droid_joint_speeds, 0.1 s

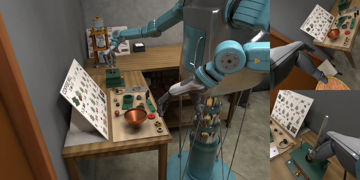R joints 37 50 -16 46 93 -72 -42, 488 -477 133, -14 41 -90, 96 29 -2, 6, tips 16 30 125, 17 57 126, 6 45 63. L joints 117 111 -126 138 74 -50 0, 309 350 241, 0 0 -100, -86 50 0, 96, tips 15 12 123, 21 -106 124, 4 -106 125. Torso joints 390. Base. Camera 512 821 588, -12 -88 -46, -99 16 -5

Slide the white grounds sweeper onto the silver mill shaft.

[0.13, -0.17, -0.02, -0.43, -0.04, 0.04, -0.32, 1.00, 0.000, 0.000, 0.000, 0.000, 0.000, 0.000, 0.000, 0.000, 0.000, 0.00, 0.00, 0.00, 0.00, 0.00, 0.00, 0.00, 0.00, 0.000, 0.000, 0.000, 0.000, 0.000, 0.000, 0.000, 0.000, 0.000, 0.000, 0.000, 0.000, 0.00]
